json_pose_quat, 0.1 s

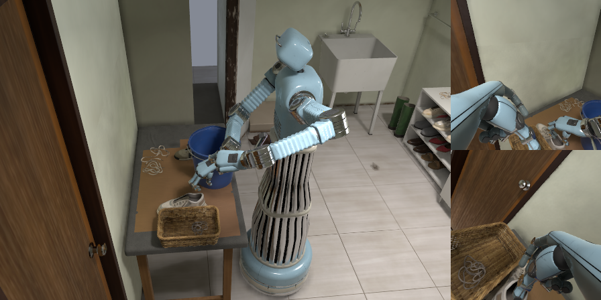R 474 196 218, -7 -9 -99, 95 29 -10, 43, tips 16 57 128, 25 116 127, 7 116 127, -9 63 71, -21 61 63. L 393 417 536, -24 -54 -81, -95 31 7, 30, tips 17 -51 128, 16 -127 127, 7 -69 82, -9 -63 71, -21 -61 63. Camera 526 1556 1477, -9 -79 -61, -99 10 1
{"right": {"position": [0.474, 0.196, 0.218], "rotation": [0.003, -0.591, -0.805, 0.058], "gripper": 0.043, "thumb": [0.016, 0.057, 0.128], "index": [0.025, 0.116, 0.127], "middle": [0.007, 0.116, 0.127], "ring": [-0.009, 0.063, 0.071], "little": [-0.021, 0.061, 0.063]}, "left": {"position": [0.393, 0.417, 0.536], "rotation": [0.269, 0.567, -0.763, 0.153], "gripper": 0.030, "thumb": [0.017, -0.051, 0.128], "index": [0.016, -0.127, 0.127], "middle": [0.007, -0.069, 0.082], "ring": [-0.009, -0.063, 0.071], "little": [-0.021, -0.061, 0.063]}}

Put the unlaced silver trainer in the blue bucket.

{"right": {"position": [0.473, 0.186, 0.207], "rotation": [0.010, -0.621, -0.783, 0.050], "gripper": 0.037, "thumb": [0.016, 0.063, 0.127], "index": [0.025, 0.114, 0.127], "middle": [0.007, 0.114, 0.127], "ring": [-0.009, 0.063, 0.070], "little": [-0.020, 0.061, 0.061]}, "left": {"thumb": [0.016, -0.052, 0.128], "index": [0.016, -0.126, 0.127], "ring": [-0.010, -0.063, 0.071], "little": [-0.020, -0.061, 0.062]}}
